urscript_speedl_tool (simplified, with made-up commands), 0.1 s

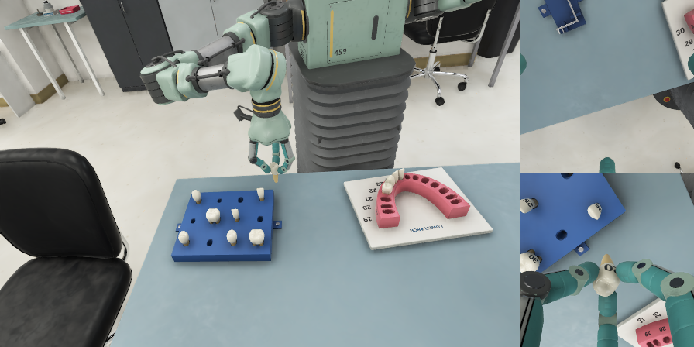R -28 476 570, 0 100 0, 94 0 34, 19, tips 0 -17 146, 15 9 147, -16 10 146. L 595 338 468, 0 100 0, -100 0 -9, 142, tips 0 82 147, 71 -41 147, -71 -41 147. Base. Camera 628, -9 65 75, 99 13 0

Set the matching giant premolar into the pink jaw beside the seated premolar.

right: speedl(in_tool([-0.128, 0.169, 0.000, -0.04, 0.01, -0.70]), a=5)
right: rq_move(248)
right: set_thumb([0.000, 0.000, 0.000])
right: set_index([0.000, 0.000, 0.000])
right: set_middle([0.000, 0.000, 0.000])
left: speedl(in_tool([0.000, -0.003, 0.001, 0.00, 0.00, 0.00]), a=5)
left: rq_move(0)
left: set_thumb([0.000, 0.000, 0.000])
left: set_index([0.000, 0.000, 0.000])
left: set_middle([0.000, 0.000, 0.000])
set_base([0.000, 0.000, 0.00])
